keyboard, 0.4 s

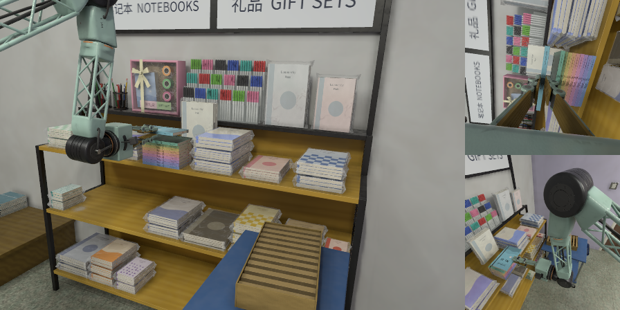R -317 260 1291, 38 1 93, -1 100 -1, 12. Base. Camera 590, 1 26 97, 100 -4 0

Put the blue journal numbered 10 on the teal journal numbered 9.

> d1 f15 w9 i2 l1 x12
